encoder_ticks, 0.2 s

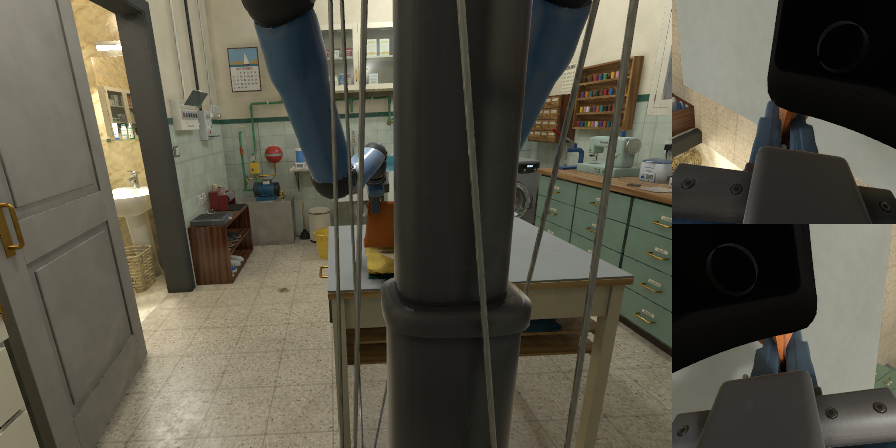R joints -13 22 80 -2 -70 -80, 668 -78 1012, 51 9 -86, 86 4 51, 10. L joints -21 24 76 -9 -71 -67, 663 28 1012, 51 -5 -86, -86 -4 -51, 11. Torso joints 835. Base. Camera -541 133 1298, 96 3 -27, 1 -100 -5
1895,2297,2953,2029,1247,1134,10,1808,2326,2910,1947,1246,1291,11,835,0,0,2048

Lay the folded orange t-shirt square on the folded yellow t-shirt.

1891,2241,3014,2023,1270,1138,6,1789,2276,2966,1925,1262,1311,6,835,0,0,2048
